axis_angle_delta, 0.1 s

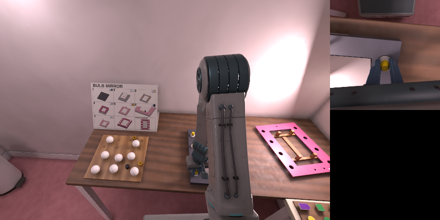R 373 -15 39, 0 0 -100, -8 100 0, 17. Base. Camera 6 148 782, 75 -2 -67, -2 -100 0

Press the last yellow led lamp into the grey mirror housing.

position: 0.0 0.0 0.0; rotation: -1.00 0.01 -0.05 0.5; gripper: 3.1
base: 0.0 0.0 0.0
